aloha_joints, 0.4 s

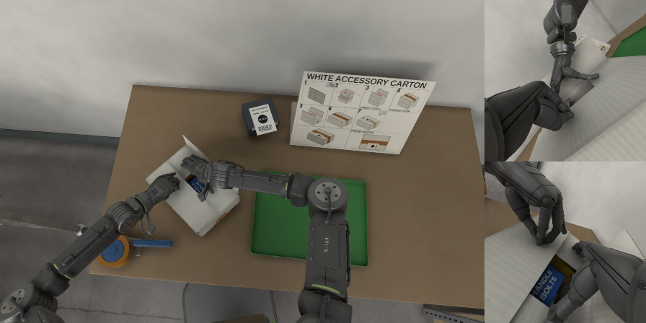R joints 69 28 -97 91 54 -38 43, 527 3 95, -9 14 -99, 80 60 1, 81, tips 13 -31 89, 18 110 90, 4 110 91, -10 111 88, -26 105 70. L joints 38 48 -66 103 64 -15 -11, 504 70 114, 28 -38 -88, -52 71 -48, 0, tips 10 -41 100, 16 -37 103, 4 -43 105, -10 -42 102, -23 -71 93. Torso joints 761. Base. Camera 237 -105 1066, 32 -5 -95, -17 -99 0
[0.657, 0.837, -1.160, 1.801, 1.121, -0.267, -0.200, 0.00, 0.010, -0.041, 0.100, 0.016, -0.037, 0.103, 0.004, -0.043, 0.105, -0.010, -0.042, 0.102, -0.023, -0.071, 0.093, 1.213, 0.496, -1.699, 1.582, 0.935, -0.659, 0.754, 1.00, 0.013, -0.031, 0.089, 0.018, 0.110, 0.090, 0.004, 0.110, 0.091, -0.010, 0.111, 0.088, -0.026, 0.105, 0.070, 0.761, 0.000, 0.000, 0.000]

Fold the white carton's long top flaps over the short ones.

[0.658, 0.833, -1.166, 1.792, 1.125, -0.264, -0.206, 0.00, 0.018, -0.072, 0.078, 0.015, -0.018, 0.092, 0.004, -0.030, 0.098, -0.010, -0.042, 0.102, -0.023, -0.073, 0.092, 1.246, 0.516, -1.689, 1.633, 0.949, -0.704, 0.763, 1.00, 0.013, -0.031, 0.090, 0.018, 0.110, 0.090, 0.003, 0.106, 0.093, -0.010, 0.111, 0.087, -0.025, 0.105, 0.070, 0.760, 0.000, 0.000, 0.000]
